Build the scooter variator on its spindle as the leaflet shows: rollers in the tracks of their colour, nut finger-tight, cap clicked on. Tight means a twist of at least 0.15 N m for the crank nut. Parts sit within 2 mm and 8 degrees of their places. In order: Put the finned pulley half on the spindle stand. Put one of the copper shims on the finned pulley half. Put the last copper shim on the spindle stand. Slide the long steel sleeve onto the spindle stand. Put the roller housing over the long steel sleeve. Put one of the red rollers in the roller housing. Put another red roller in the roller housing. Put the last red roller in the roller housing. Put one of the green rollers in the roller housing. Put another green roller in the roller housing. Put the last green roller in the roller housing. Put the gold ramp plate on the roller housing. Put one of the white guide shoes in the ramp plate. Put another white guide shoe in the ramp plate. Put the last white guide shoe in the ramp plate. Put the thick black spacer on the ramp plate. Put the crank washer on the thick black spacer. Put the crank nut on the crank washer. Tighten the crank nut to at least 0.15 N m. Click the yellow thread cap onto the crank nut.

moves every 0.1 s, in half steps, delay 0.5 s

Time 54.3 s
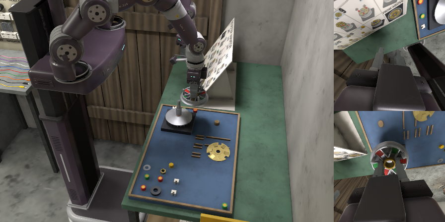C540 R520703518502600501479501402033e480593506 L518702579500600500426500433032e491580580

hold
hold
R496496500
hold
hold
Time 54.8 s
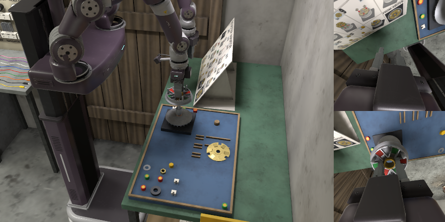C540 R508704518501600500479501402033e474587508 L518702579500600500426500433032e491580580

hold
hold
R496496500
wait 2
R498502499
R499510497499500497500
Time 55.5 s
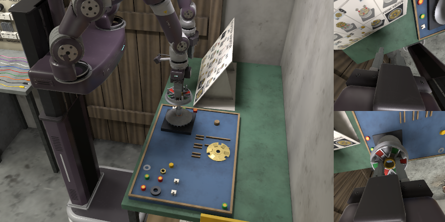C540 R508704519501600500479501402033e473587508 L518702579500600500426500433032e491580580

R499516497
R497518498
R496524500
R498530499
R498528499
